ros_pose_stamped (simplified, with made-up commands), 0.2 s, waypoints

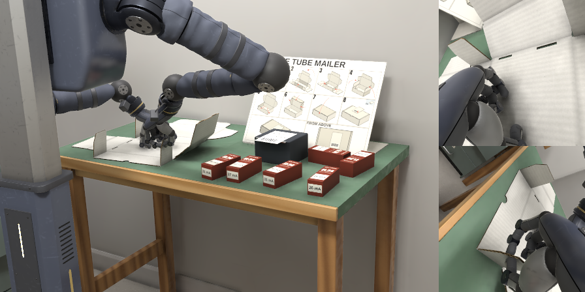R 367 -51 853, 34 -8 -94, 6 100 -7, 0, tips 18 36 106, 22 51 108, 6 44 73, -10 40 65, -21 39 59. L 497 55 799, 2 0 -100, -50 86 -1, 27, tips 16 -18 106, 16 -77 107, 6 -44 75, -10 -40 66, -22 -39 60. Base. Camera -1080 -984 1355, 85 44 -28, 45 -89 -4
right_pose: {position: {x: 0.3666, y: -0.0512, z: 0.8527}, orientation: {x: 0.024, y: 0.984, z: -0.037, w: 0.174}}
right_gripper: {position: 0.0000}
right_thumb: {thumb_x: 0.0176, thumb_y: 0.0357, thumb_z: 0.1065}
right_index: {index_x: 0.0224, index_y: 0.0510, index_z: 0.1083}
right_middle: {middle_x: 0.0062, middle_y: 0.0435, middle_z: 0.0731}
right_ring: {ring_x: -0.0097, ring_y: 0.0404, ring_z: 0.0652}
right_little: {little_x: -0.0211, little_y: 0.0393, little_z: 0.0589}
left_pose: {position: {x: 0.4973, y: 0.0548, z: 0.7987}, orientation: {x: -0.260, y: 0.965, z: -0.004, w: 0.007}}
left_gripper: {position: 0.0274}
left_thumb: {thumb_x: 0.0158, thumb_y: -0.0177, thumb_z: 0.1064}
left_index: {index_x: 0.0161, index_y: -0.0766, index_z: 0.1073}
left_middle: {middle_x: 0.0060, middle_y: -0.0435, middle_z: 0.0746}
left_ring: {ring_x: -0.0097, ring_y: -0.0399, ring_z: 0.0663}
left_little: {little_x: -0.0215, little_y: -0.0392, little_z: 0.0596}
base: {forward: 0.0000, left: 0.0000, turn_left: 0.000}

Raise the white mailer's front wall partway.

right_pose: {position: {x: 0.3816, y: -0.0515, z: 0.8593}, orientation: {x: 0.023, y: 0.987, z: -0.042, w: 0.156}}
right_gripper: {position: 0.0002}
right_thumb: {thumb_x: 0.0192, thumb_y: 0.0508, thumb_z: 0.0974}
right_index: {index_x: 0.0225, index_y: 0.0364, index_z: 0.0972}
right_middle: {middle_x: 0.0062, middle_y: 0.0435, middle_z: 0.0701}
right_ring: {ring_x: -0.0097, ring_y: 0.0404, ring_z: 0.0624}
right_little: {little_x: -0.0204, little_y: 0.0392, little_z: 0.0565}
left_pose: {position: {x: 0.4942, y: 0.0579, z: 0.7826}, orientation: {x: -0.259, y: 0.966, z: 0.000, w: 0.001}}
left_gripper: {position: 0.0298}
left_thumb: {thumb_x: 0.0168, thumb_y: -0.0147, thumb_z: 0.1074}
left_index: {index_x: 0.0161, index_y: -0.0754, index_z: 0.1082}
left_ring: {ring_x: -0.0097, ring_y: -0.0399, ring_z: 0.0664}
left_little: {little_x: -0.0214, little_y: -0.0392, little_z: 0.0597}
